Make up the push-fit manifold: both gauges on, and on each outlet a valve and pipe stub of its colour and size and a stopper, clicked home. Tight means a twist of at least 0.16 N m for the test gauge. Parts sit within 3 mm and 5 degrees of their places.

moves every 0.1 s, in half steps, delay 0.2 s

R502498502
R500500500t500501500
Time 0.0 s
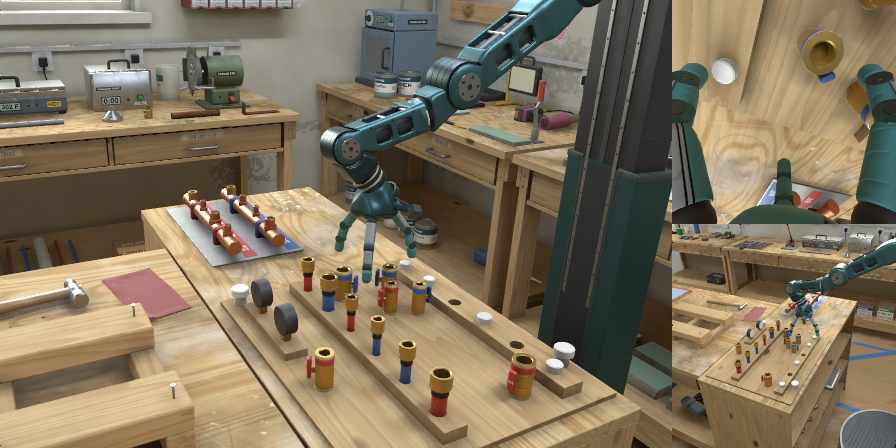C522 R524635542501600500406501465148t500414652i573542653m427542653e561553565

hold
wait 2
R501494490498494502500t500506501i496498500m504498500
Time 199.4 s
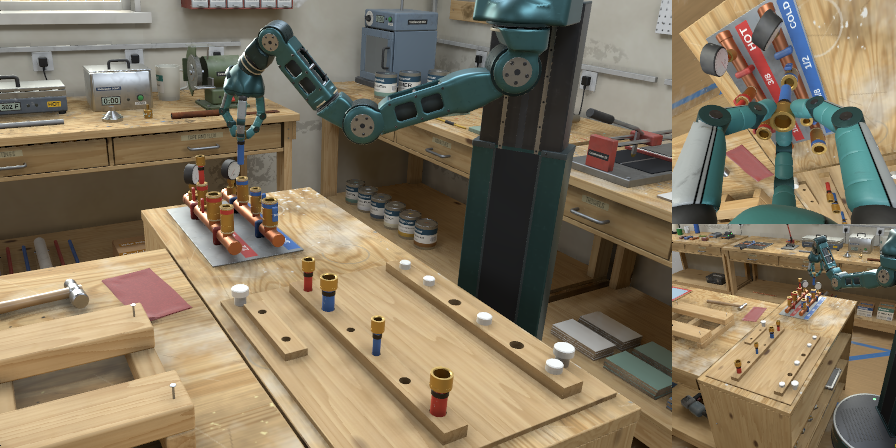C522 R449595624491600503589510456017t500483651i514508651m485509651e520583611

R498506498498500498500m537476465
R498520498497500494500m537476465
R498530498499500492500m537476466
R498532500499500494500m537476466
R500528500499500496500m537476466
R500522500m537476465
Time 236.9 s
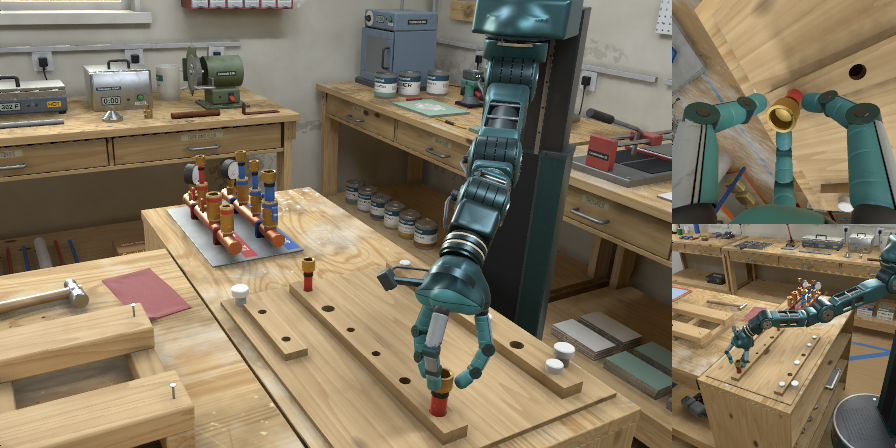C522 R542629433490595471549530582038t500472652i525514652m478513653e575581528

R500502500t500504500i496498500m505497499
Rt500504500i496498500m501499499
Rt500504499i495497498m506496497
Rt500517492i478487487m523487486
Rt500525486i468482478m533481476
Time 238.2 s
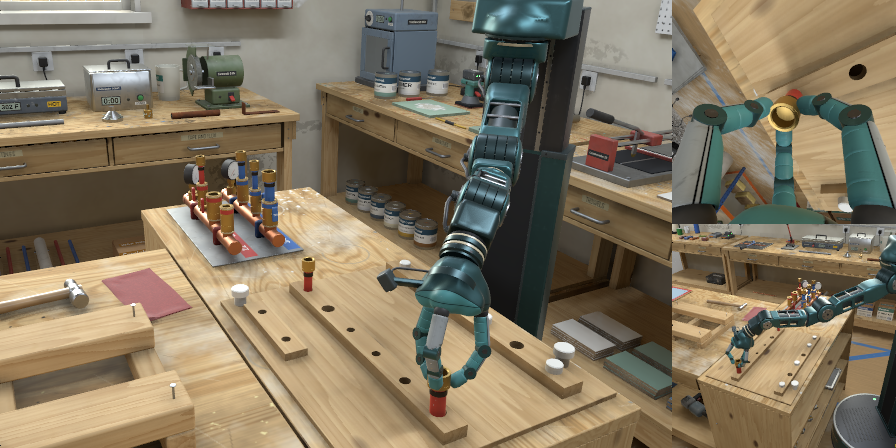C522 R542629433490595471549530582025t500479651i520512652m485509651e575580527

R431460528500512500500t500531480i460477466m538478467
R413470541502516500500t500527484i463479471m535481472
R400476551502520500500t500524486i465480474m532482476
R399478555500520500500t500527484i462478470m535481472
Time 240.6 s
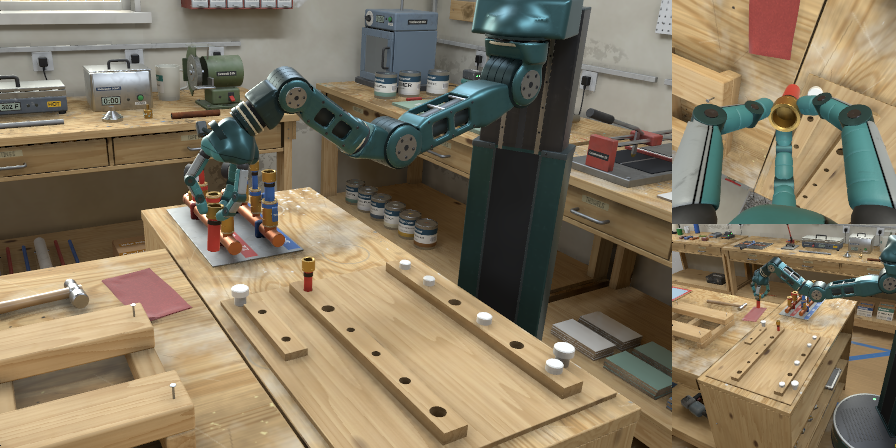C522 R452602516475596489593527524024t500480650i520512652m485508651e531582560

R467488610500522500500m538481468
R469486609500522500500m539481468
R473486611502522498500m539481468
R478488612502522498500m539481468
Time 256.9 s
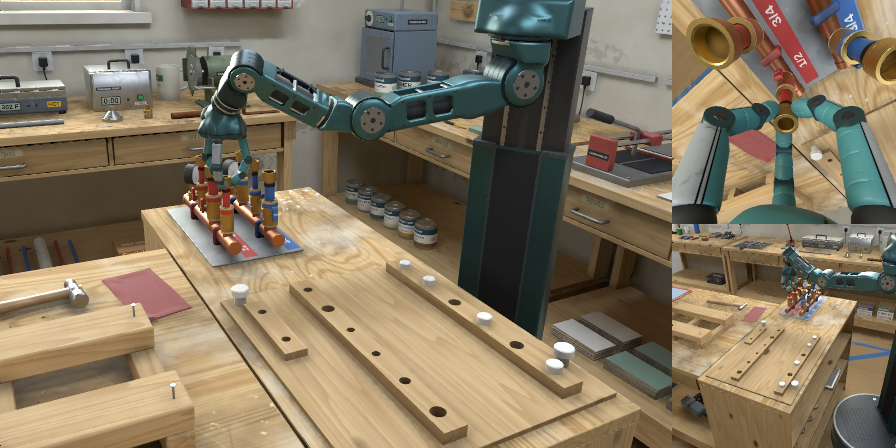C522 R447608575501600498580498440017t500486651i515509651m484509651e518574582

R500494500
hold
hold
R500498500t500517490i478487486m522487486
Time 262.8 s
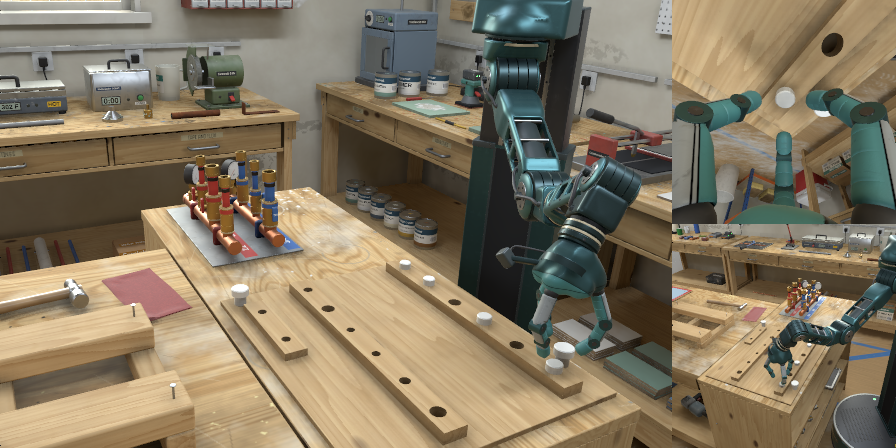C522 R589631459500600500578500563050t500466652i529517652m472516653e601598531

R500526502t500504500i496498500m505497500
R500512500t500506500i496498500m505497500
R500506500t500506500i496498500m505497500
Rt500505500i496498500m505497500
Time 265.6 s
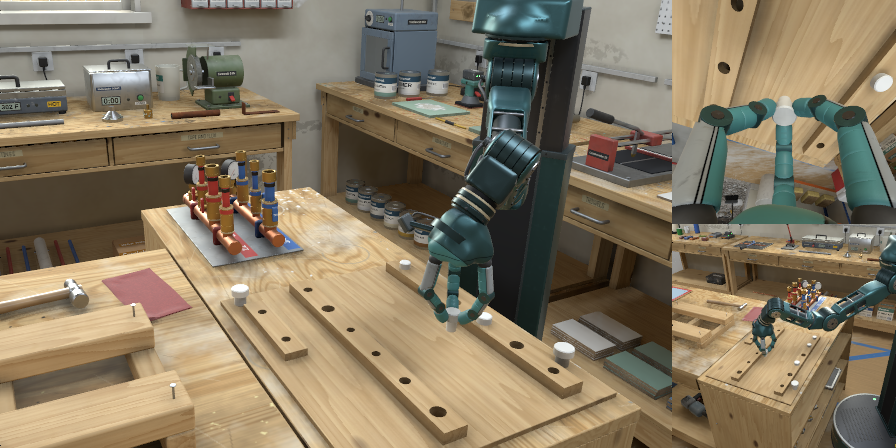C522 R547621465500600500592500539018t500482652i516509651m486508652e579590530

R398474547500520502500
R400474551500520502500
R403474556500522500500
R405474558500522500500
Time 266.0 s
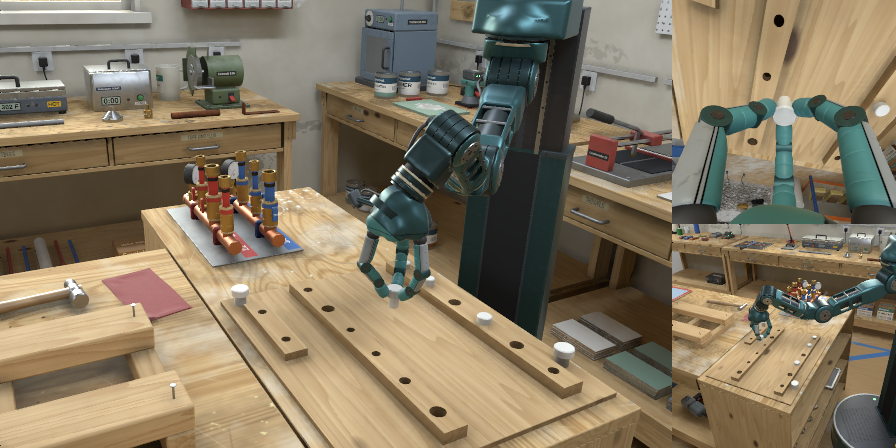C522 R526615473500600500597500524018t500482652i516509651m486508652e567585532

R408476562500520500500
R409476567500520502500
R411476571500522502500
R415474573500522500500
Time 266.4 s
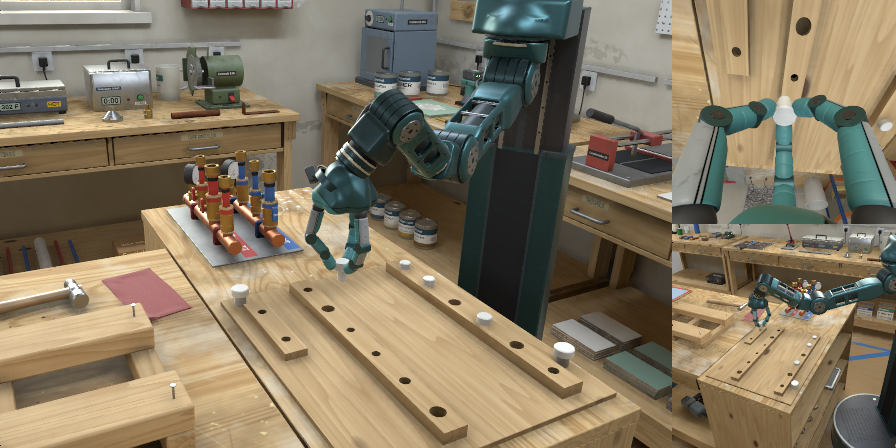C522 R506610485500600500600500509018t500482652i516509651m486508652e555581537

R418474576500520500500
R421476582500520500500
R425476583500520502500
R429476585500522502500
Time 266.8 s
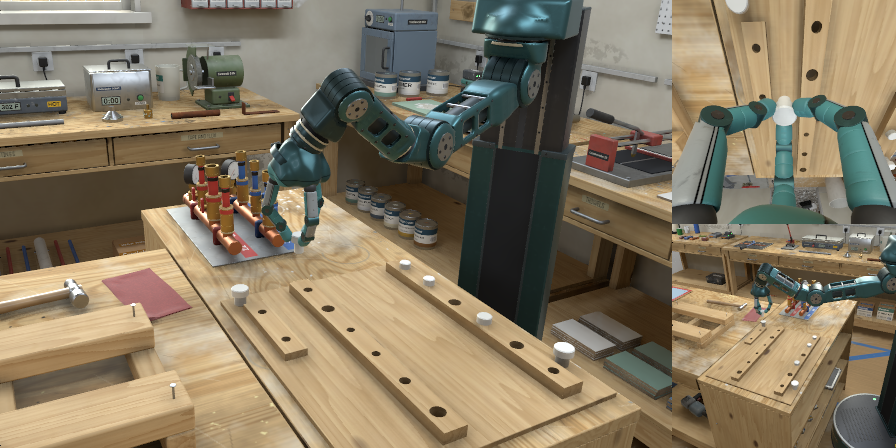C522 R488605499500600500600500494018t500482652i516509651m486508652e544576543

R432476588500522500500
R434476592500522500500
R439476596500520500500
R443476597502520500500
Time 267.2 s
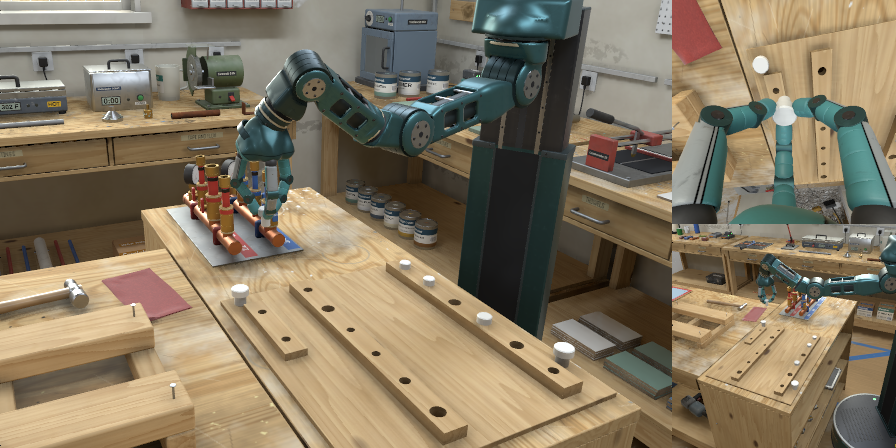C522 R473600517500600500598500479018t500482652i516509651m486508652e535572552

R448476600502520500500
R452478602500522502500
R456478603500522502500
R458478603500520500500
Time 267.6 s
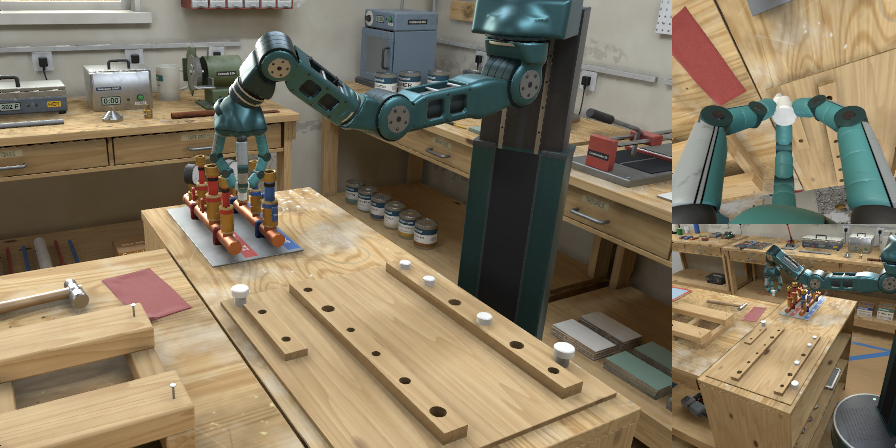C522 R460595537500600500594500465018t500482652i516509651m486508652e527568561

R462480602500520500500
R468482600500518500500
R478486586502516500500m531481476
R483488567500514500500
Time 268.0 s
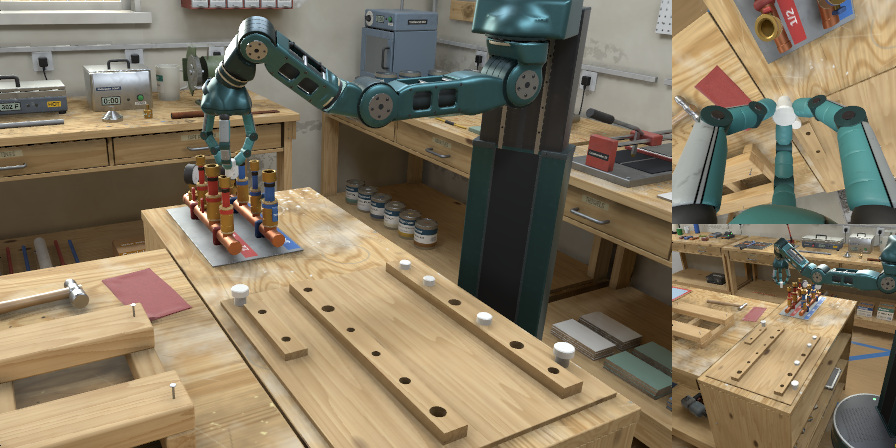C522 R451591558500600500587500451018t500482652i516509651m486508652e520564573

R490494544500510500500
R494500529
Rm531481476
Rm531481476
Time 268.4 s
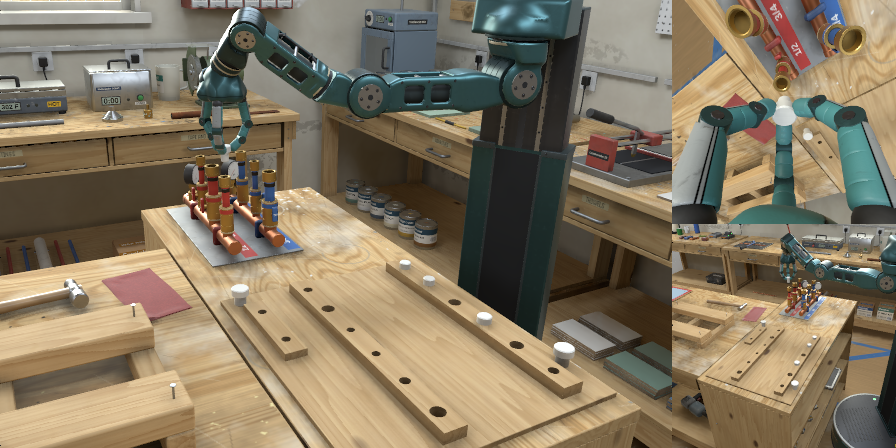C522 R447589573500600500582500443018t500482652i516509651m486508652e517562580

R500500500m531481476
Rm531481476
Rm531481476
Rm531481476
R500506498m531481476
R499516496m531481476
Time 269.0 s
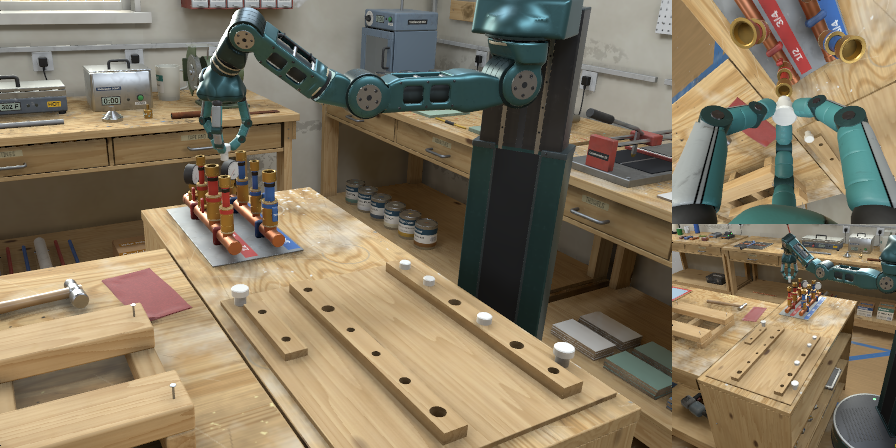C522 R447589574500600500582500443018t500482652i516509651m486508652e517562581

R499526496498502498500m531480476
R500528498m531480476
R500526500m531480476
R500522500m531480476
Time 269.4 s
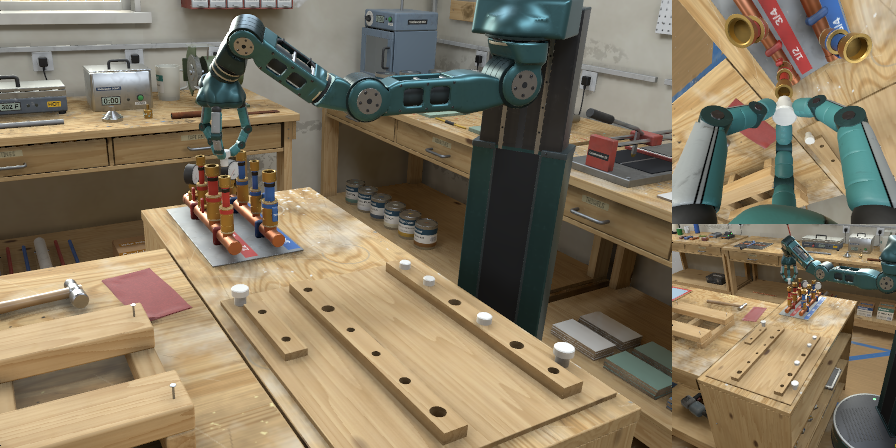C522 R447593574501600499581499442018t500482652i516509651m486508652e517564581

R500518500m531480476
R500516500m531480476
R500518500m531480476
R500520500m531480476
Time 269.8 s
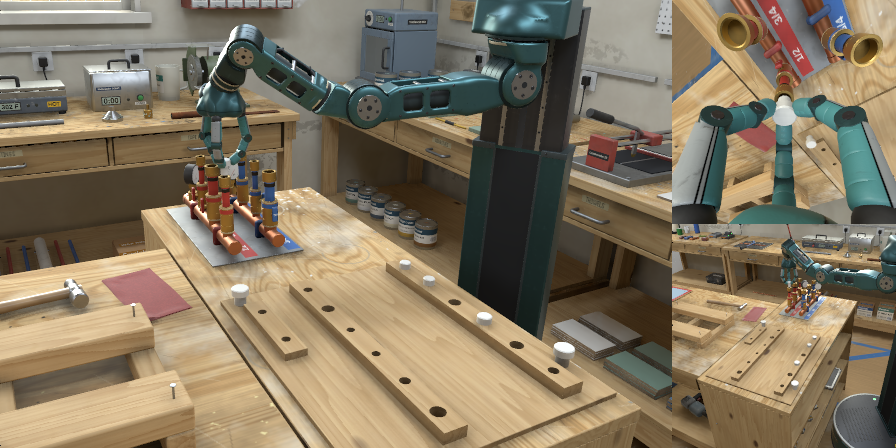C522 R447597574501600499581499442018t500482652i516509651m486508652e518567581

R500524500m531480476
R502526500m531480476
R502530500m531480476
R502540500t500527485i469482477m532479474
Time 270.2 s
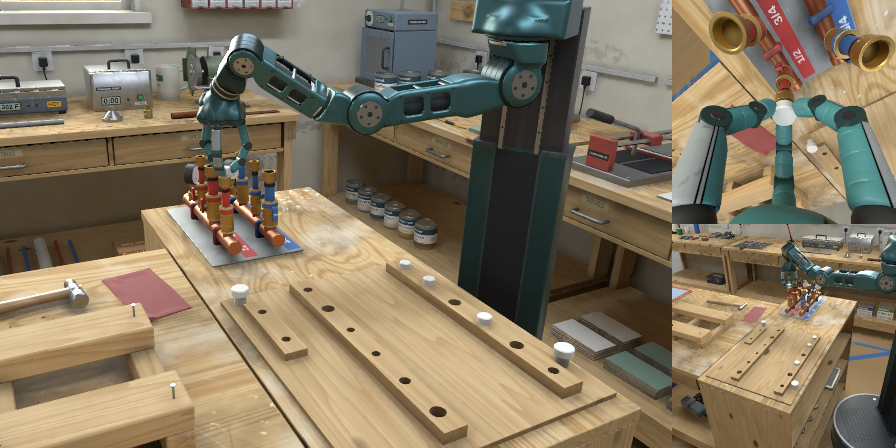C522 R447602574501600499581499442018t500482652i516509651m486508652e518571582

R500544500t500530482i466480473m536477469
Rt500533478i463479468m539477464
R496534499t500534476i462478466m540477462
R496518499t500534477i462478467
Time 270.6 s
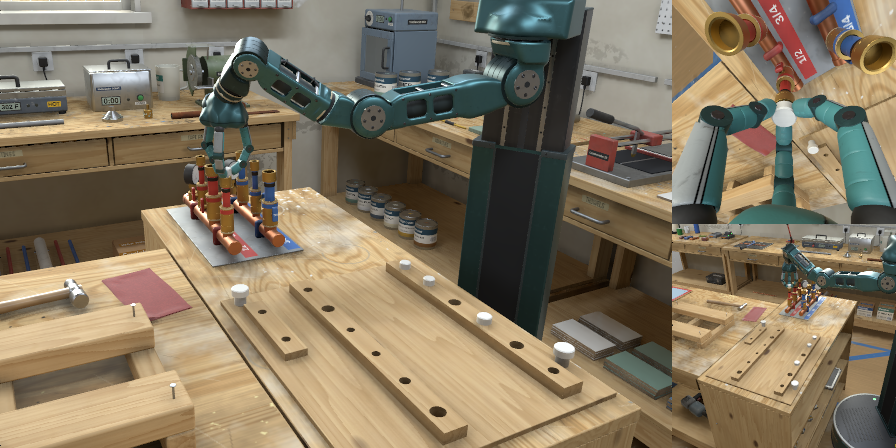C522 R447602574498600498581501442018t500483652i516509651m486508652e518573582

R498506500m540477463
R498498500
R500494500
R500494500
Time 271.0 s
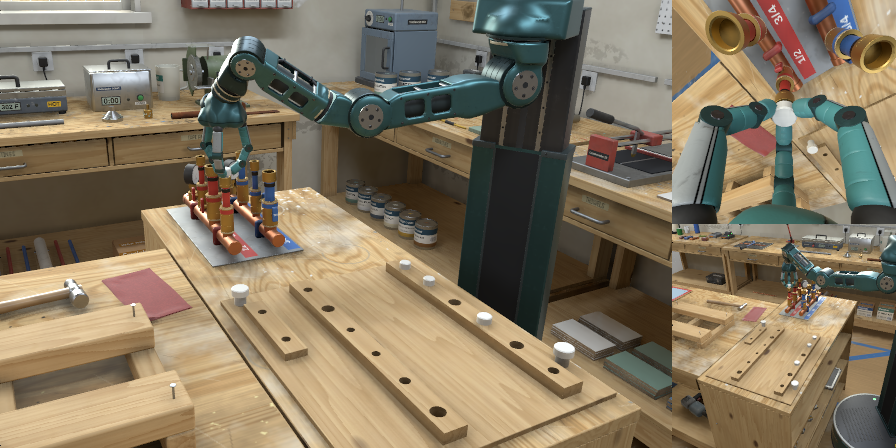C522 R447602574500600499581499442018t500483651i516509651m486508652e518572582

Rt500530482i466480473m536479470
Rt500528483i467481475m535480472
Rt500531480i464479470m538478467
Rt500517492i480488488m522488487
R500500502t500501500i499500500m501500500
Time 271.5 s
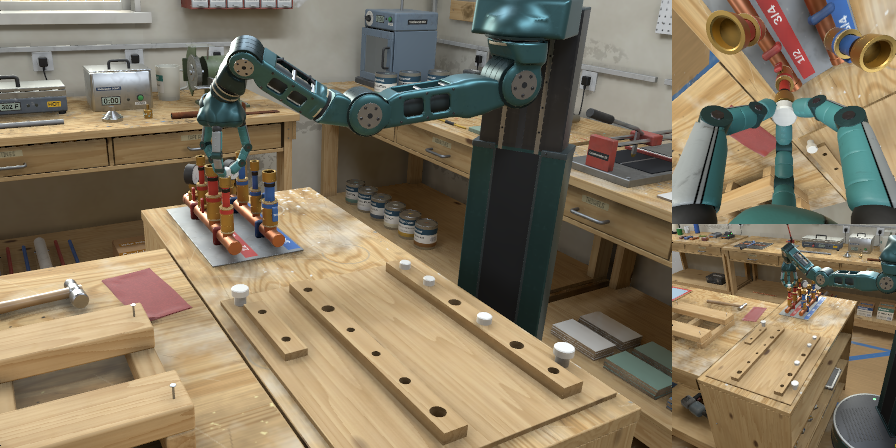C522 R447602574501600499581499442018t500483652i516509651m486508652e518571582

Rt500499500i501500500m499500500
Rt500499499m499501499
Rt500499499i501501499m499500499
R500502500t500498499i502501499m499501499
R500492500t500491500i508505500m491505500
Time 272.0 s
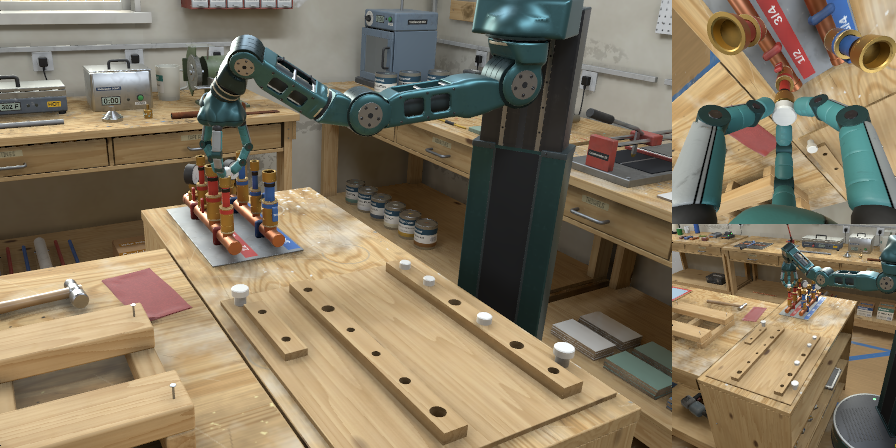C522 R447602574501600499581499442023t500480652i518510652m483510653e518571582

R502476500t500486501i514508501m484509500
R503468490500494500500t500484501i514508501m484509500
R502476471500484498500i509505501m490506500
R503492451500474498500
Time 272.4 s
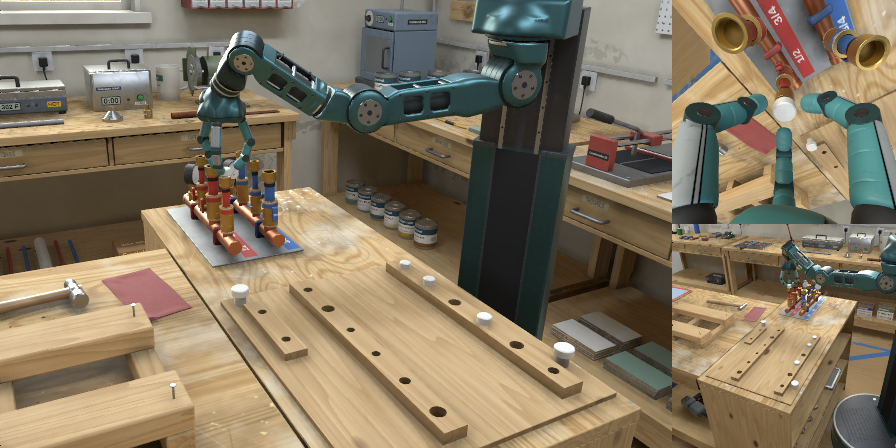C522 R447599574501600499581499442045t500470652i527516652m474515652e518570582

R507512434502468498500
R509526424502462498500
R511530420500460498500
R513532419500460500500
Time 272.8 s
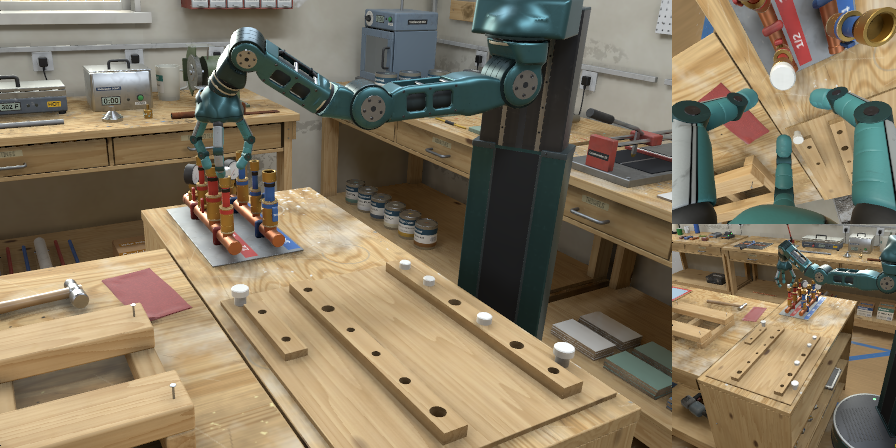C522 R448598563502600500591498459060t500462653i533519653m467519652e519567578

R515534419500462500500
R517538419500462500500
R520540416498460500500
R524544414498460502500
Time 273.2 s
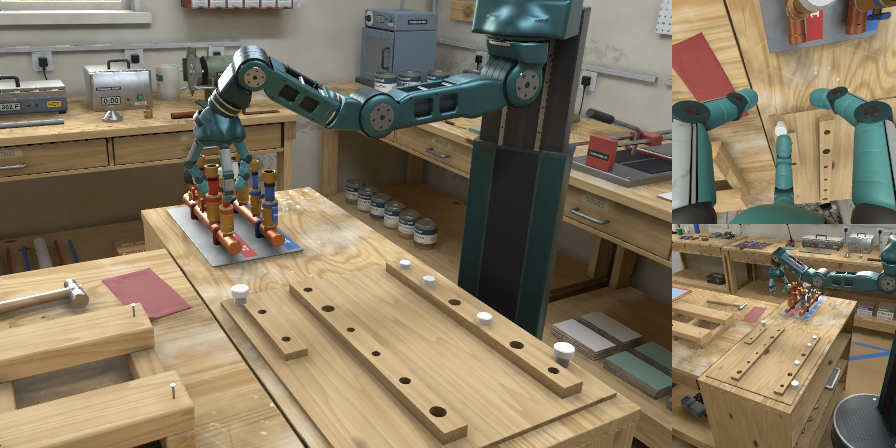C522 R451605547503600501599497486060t500462653i533519653m467519652e522570571

R524544414498460502500
R528548415498462502500
R531550419496464503500
R530552427496468503500
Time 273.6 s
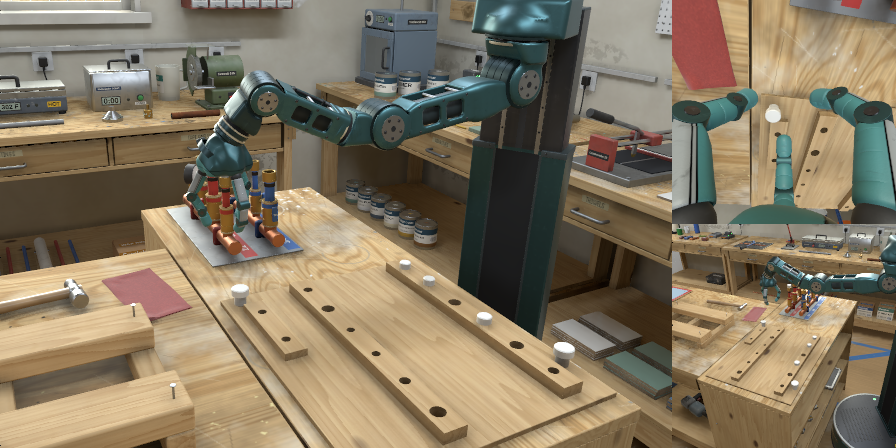C522 R456614529502600502599498514060t500462653i533519653m467519652e526574564

R524548444498474502500
R517540463498482502500
R511530480
R505518491498496500500
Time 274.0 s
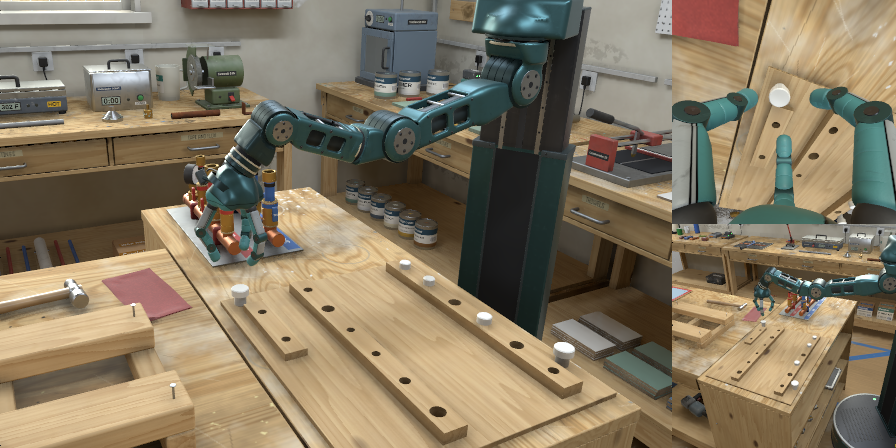C522 R462624516500600501594499535060t500462653i533519653m467519652e531578559

hold
R500502500500500500500
hold
hold
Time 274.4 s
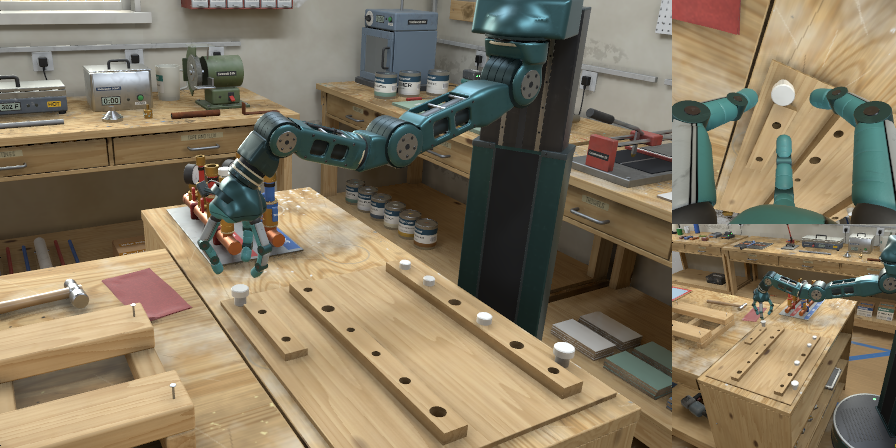C522 R463628514500600500593500538060t500462653i533519653m467519652e532581558

R500516500t500505500i496497500m504498500
R498534500
R500548500t500505500i496497500m504498500
R498546500t500505500i496497500m504498500
R500538500t500505500i496497500m504498500
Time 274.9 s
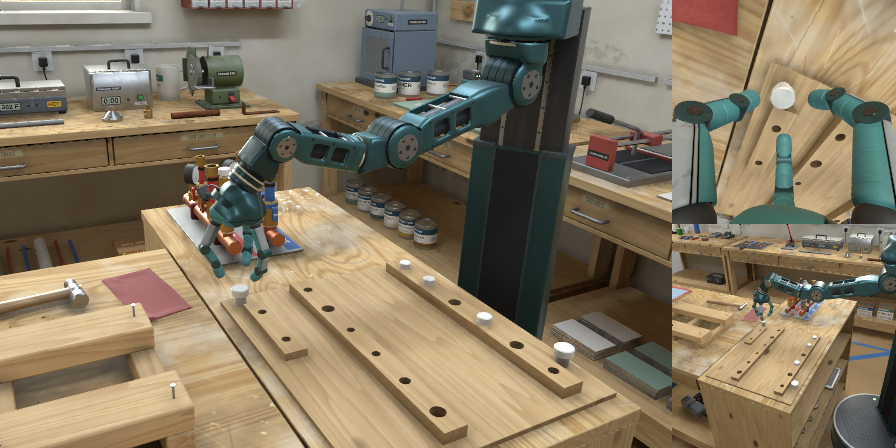C522 R463631514500600500593500537054t500465653i530518653m469518652e532582558

R500524500t500505500i496497500m504498500
R500514500t500505500i496497500m504498500
R500508500t500505500i496497500m504498500
Rt500505500i496497500m504498500
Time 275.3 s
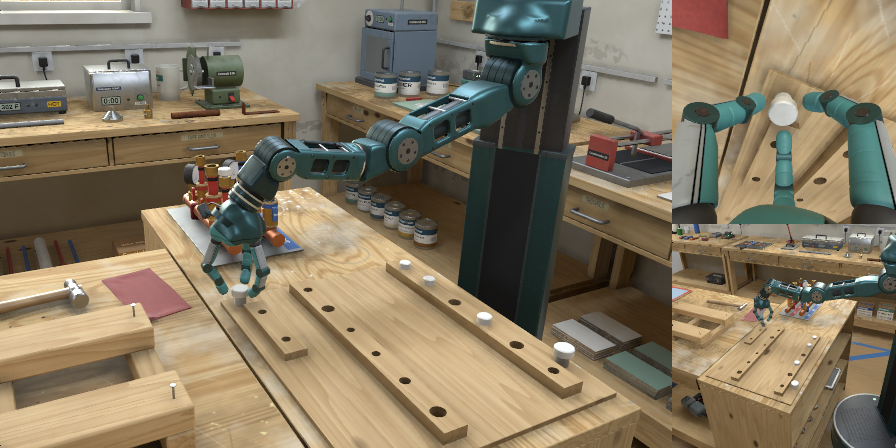C522 R462639514500600500593500537043t500471653i526515653m473515652e533583559

Rt500505500i496497500m504498500
Rt500505500i496497500m504498500
Rt500505500i495497500m504498500
Rt500501500i499499500m501500500
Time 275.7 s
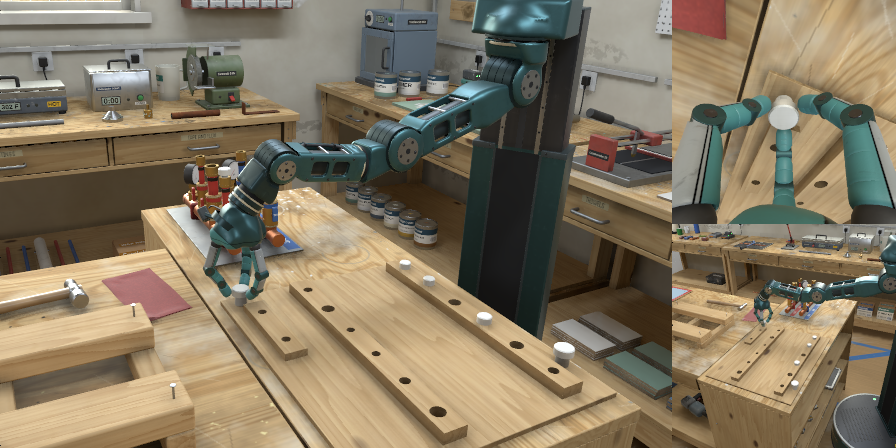C522 R462640514500600500593500537032t500477653i521512653m478513652e533583559

Rt500514493i482490490m517490491
Rt500527484i468481476m532481477
Rt500535476i459476463m541476465
Rt500533478i460477465m540477466
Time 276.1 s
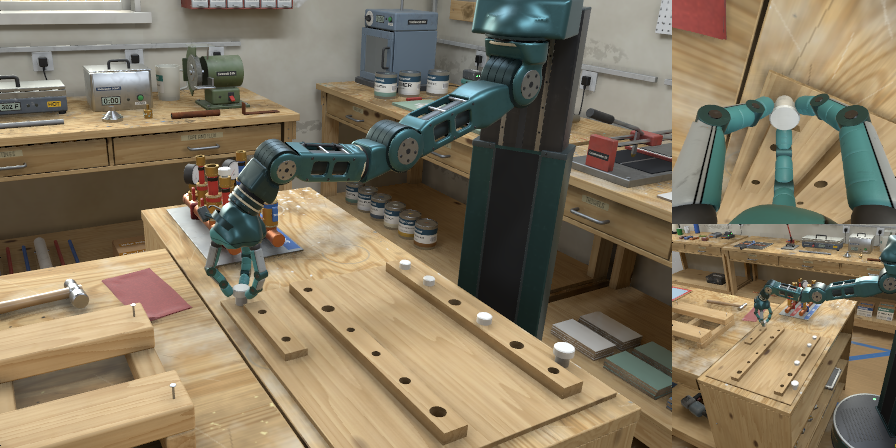C522 R462640514500600500593500537027t500480652i518511652m480512652e533583559

Rm540477467
hold
R500492500e500492500
R500482500e500480500
R500466500e500466500
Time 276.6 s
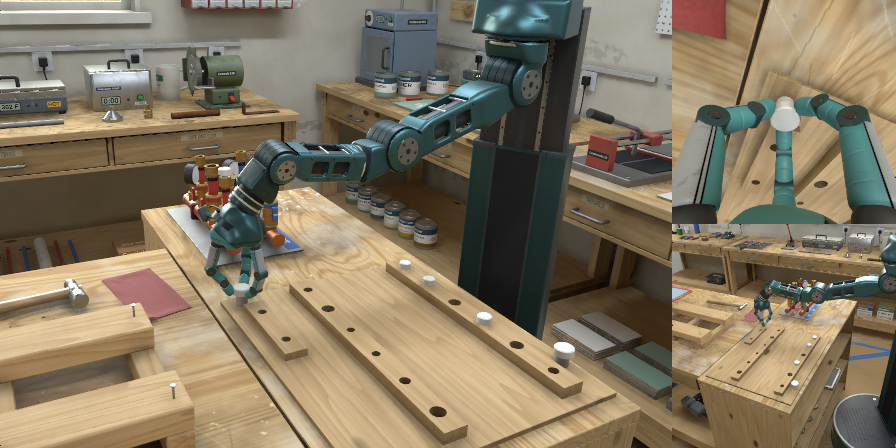C522 R462640514500600500593500537025t500482651i518510651m480512651e533583559

R500456500e500458500
R500446500e500456500
R500446500e500456500
R500452500e500458500
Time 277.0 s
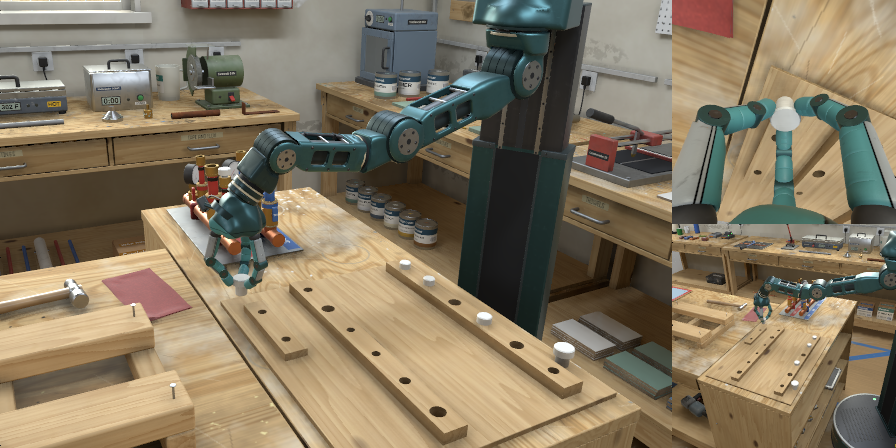C522 R462633514500600500593500537025t500482651i518510651m480512651e533577559

R500460500e500460500
R500464500e500462500
R500464500e500462500
R500462500e500462500
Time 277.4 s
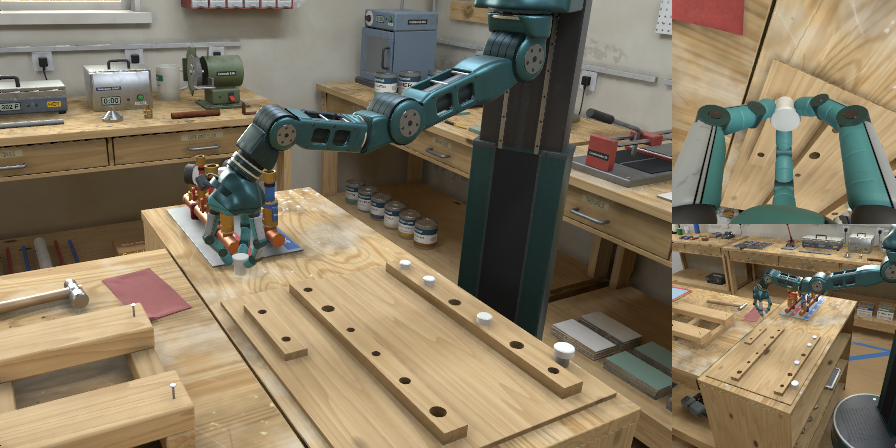C522 R462623514500600500593500537025t500482651i518510651m480512651e532569559

R500462500e500462500
R500464500e500464500
R500466500e500464500
R500464500e500464500
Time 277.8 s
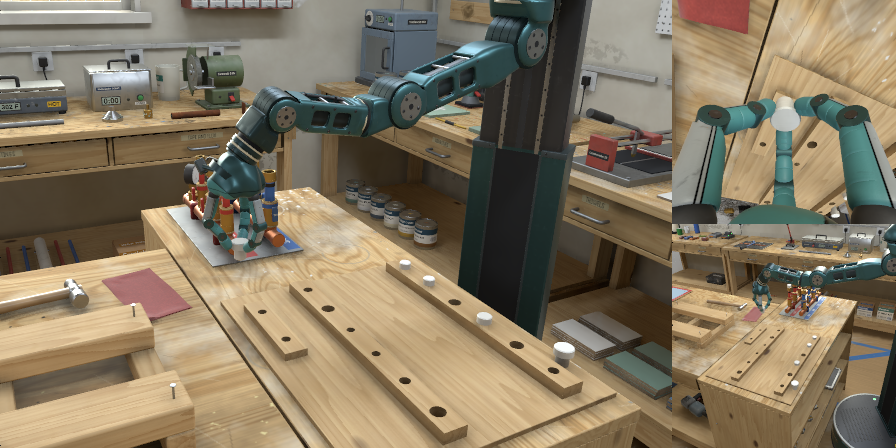C522 R462616514500600500593500537025t500482651i518510651m480512651e532561559

R500462500e500464500
R502464500t500531480i460478466m541478467e500466500
R502464500i460478466m541478467e500464500
R500464500i460478466m541478467e500462500
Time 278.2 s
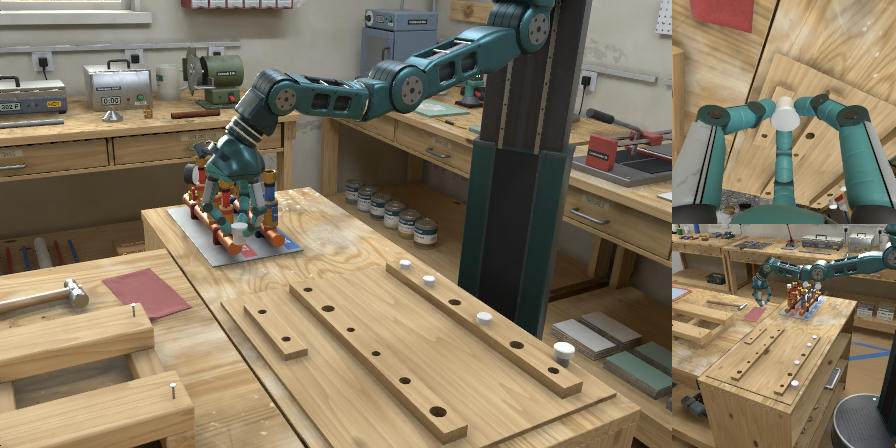C522 R462608514500600500593500537025t500482651i518510651m480512651e532553559

R500470500i460478466m541478467e500462500
R500482500i460478466m541478467e500470502
Ri460479466m541478467e500484502
Ri459479466m541478467
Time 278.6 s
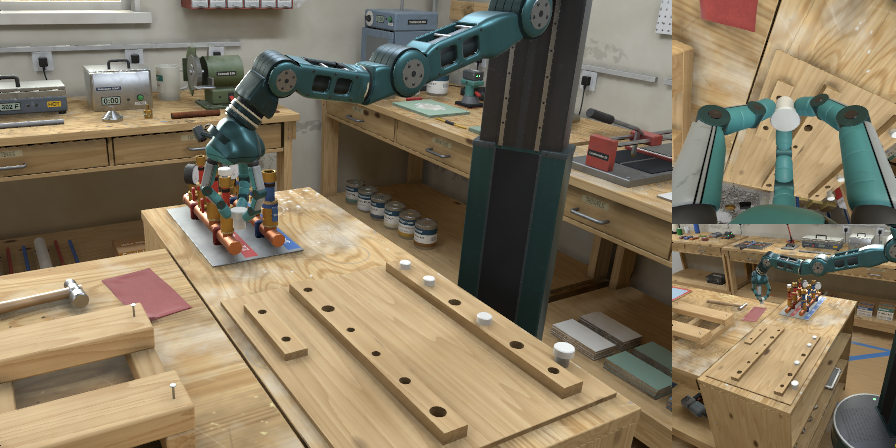C522 R462601514500600500593500537025t500482651i518510652m480511651e532546559

R500500500i459479466m541478467
Ri459479465m541478466
Ri459479465m541478466
R497496507500502500500i459479465m541478466
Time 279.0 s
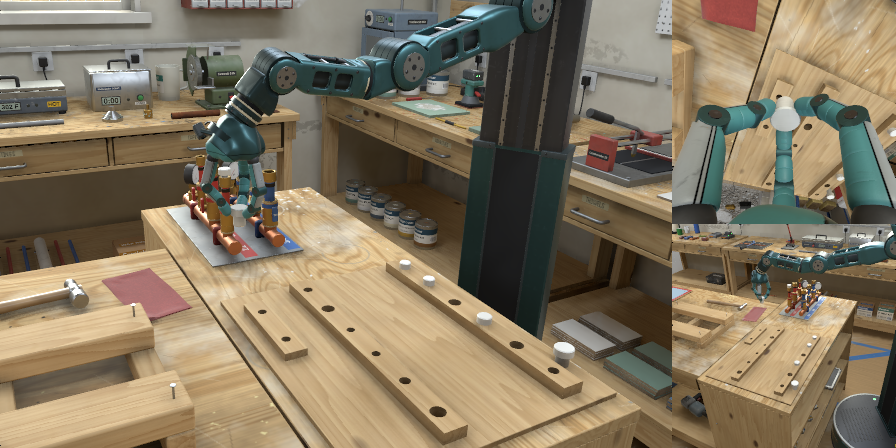C522 R462601514500600500593500537025t500482651i518510652m480511651e532544559

R493494521500504500500i459479465m541478466
R486490540500508500500i459479465m541478466
R480486559502512500500i459479465m541478466
R476480576502518502500i459479465m541478466
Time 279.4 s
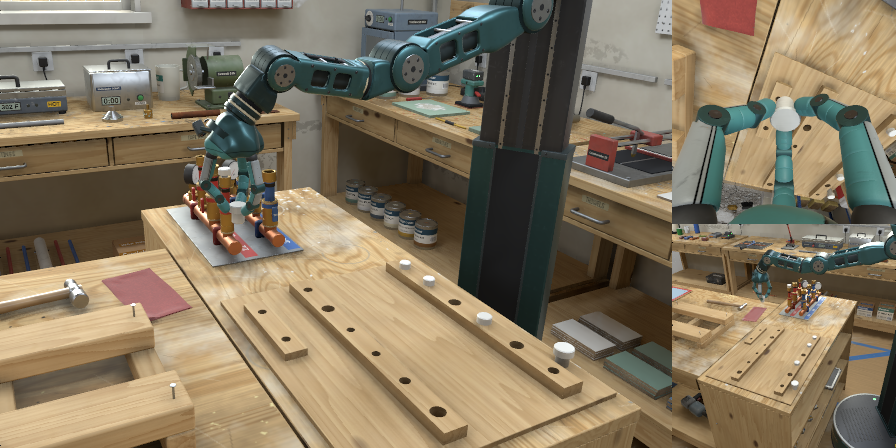C522 R461600516500600500593500536025t500482651i518510651m480511651e532545560

R477480594502520502500i459479465m541478466
R482478604500522500500i459479465m541478466
R489476609502524500500i459479465m541478466
R497476609502524500500i459479465m541478466
